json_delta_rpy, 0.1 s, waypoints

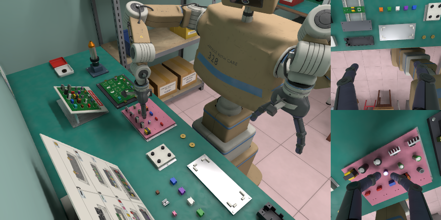R 407 -155 46, -1 -1 -100, -49 -87 1, 21, tips 0 -19 146, 0 18 147. L 274 352 291, 0 0 -100, 0 -100 0, 126, tips 0 75 146, 0 -74 147. Base. Camera 785 528 787, -43 -59 -68, -81 59 0

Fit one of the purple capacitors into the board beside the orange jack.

{"right": {"position": {"x": 0.4, "y": 0.4, "z": -12.5}, "rotation": {"roll": 0.2, "pitch": -0.2, "yaw": 0.3}, "grip": 0.16, "index": {"index_x": 0.0, "index_y": -0.2, "index_z": -0.1}}, "left": {"position": {"x": 0.0, "y": -0.5, "z": 0.2}}, "base": {"forward": 0.3, "left": 0.5, "turn_left": 0.0}}
